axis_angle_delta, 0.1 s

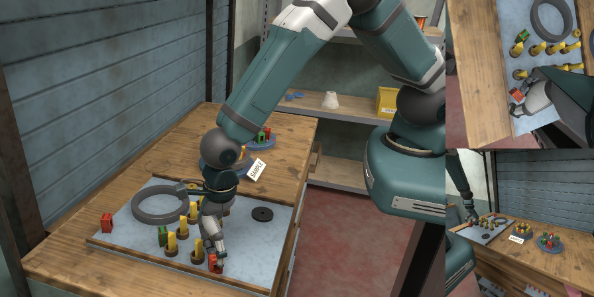R 427 336 45, -38 47 -80, 49 -63 -60, 15, tips 16 26 123, 17 69 108, 6 43 75. Base. Camera 270 846 571, 25 -85 -46, -95 -30 3

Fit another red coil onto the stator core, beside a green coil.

position: -0.1 0.2 -0.2; rotation: 0.57 -0.79 -0.24 0.1; gripper: 1.6; thumb: 0.0 -0.1 0.0; index: 0.0 0.0 0.0; middle: 0.0 0.0 0.0
base: 0.0 0.0 0.0
